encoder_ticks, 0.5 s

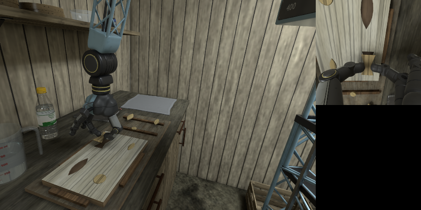R joints -1 74 -7 89 21 15 -6, 740 -44 59, 5 -2 -100, 97 -26 5, 14, tips 0 -21 158, 30 110 168, 0 16 160, -30 111 168. Torso joints 925. Camera 516 498 402, 3 -94 -34, -100 -5 5
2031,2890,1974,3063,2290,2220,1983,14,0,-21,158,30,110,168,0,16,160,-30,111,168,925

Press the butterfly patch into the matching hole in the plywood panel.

2033,2900,1977,3056,2289,2215,1982,0,0,-19,157,30,110,168,0,13,158,-30,110,168,925
